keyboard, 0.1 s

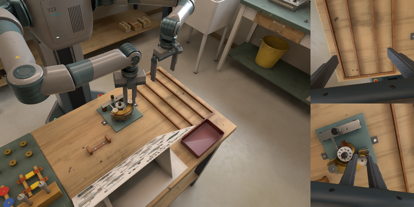R -55 732 637, 0 100 0, 97 0 26, 24. L 102 710 821, 0 100 0, -75 0 -66, 128. Base. Camera 821, 7 76 65, 100 -9 0

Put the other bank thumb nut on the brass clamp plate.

R> e12 x8
